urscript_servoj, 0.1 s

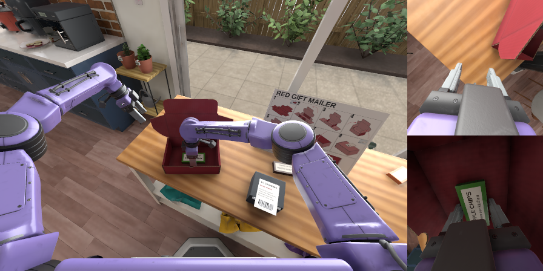R joints 90 1 67 69 -58 -82 0, 514 49 16, 0 0 -100, 100 0 0, 62. L joints 107 35 54 50 -12 -92 -45, 650 288 171, 1 -38 -92, -97 -21 8, 60. Torso joints 736. Base. Head 0 50. Camera 127 0 647, 64 0 -77, 0 -100 0
servoj([1.5730, 0.0238, 1.1776, 1.2056, -1.0104, -1.4310, -0.0049]) # right
rq_move(88) # right
servoj([1.8652, 0.6023, 0.9460, 0.8715, -0.2131, -1.6101, -0.7875]) # left
rq_move(92) # left
set_torso([0.736])
set_base([0.000, 0.000, 0.0000])
set_head([0.0005, 0.8737])

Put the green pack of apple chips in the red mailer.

servoj([1.5722, 0.0259, 1.1772, 1.2084, -1.0131, -1.4276, -0.0059]) # right
rq_move(51) # right
servoj([1.8661, 0.6032, 0.9458, 0.8731, -0.2134, -1.6098, -0.7871]) # left
set_head([0.0033, 0.8728])
